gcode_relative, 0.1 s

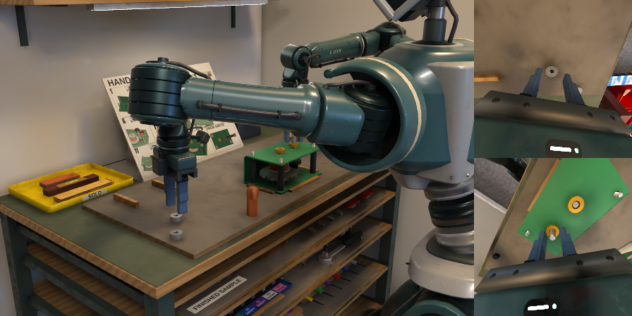R 416 -138 121, 1 -2 -100, 63 78 -1, 27. L 447 260 52, -1 1 -100, -97 26 1, 42. Base. Camera -303 941 490, 61 -72 -32, -76 -65 0

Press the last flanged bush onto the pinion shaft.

T1 G91 G1 X0.0 Y0.0 Z0.0 A0.0 B0.0 C0.0 S14.8
